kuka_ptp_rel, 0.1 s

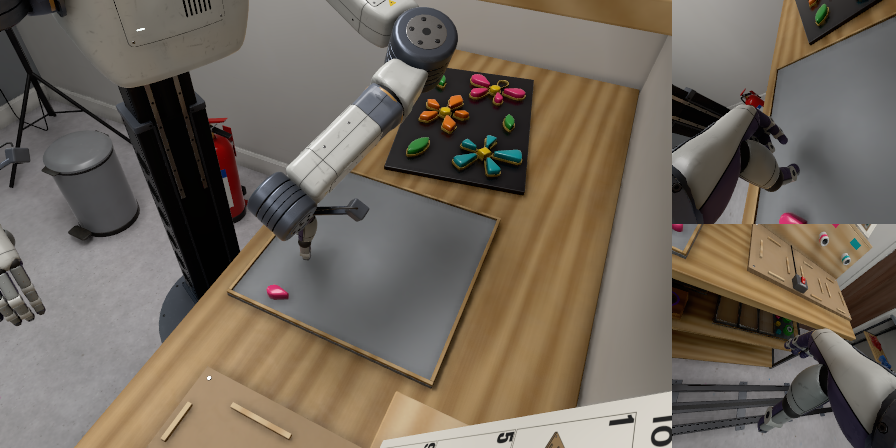R joints 80 124 -146 141 -16 -28 76, 190 -370 85, 0 0 -100, 100 0 0, 96, tips 15 -12 123, 21 106 124, 4 106 125, -13 107 122, -28 104 102. L joints 68 11 -102 87 94 -102 -138, 375 49 64, 0 1 -100, 79 -61 0, 19, tips 15 -23 124, 15 -70 125, 6 -43 74, -10 -40 66, -22 -39 60. Torso joints 782. Base. Camera 876 -247 724, -56 40 -73, 60 80 -2

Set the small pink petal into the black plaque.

R: PTP_REL {A1 -0.16, A2 0.04, A3 0.17, A4 0.12, A5 0.06, A6 -0.03, A7 -0.03}
L: PTP_REL {A1 -0.17, A2 -4.11, A3 -0.52, A4 -3.97, A5 -1.51, A6 -0.82, A7 -3.74}
L: GRIP(19.1)
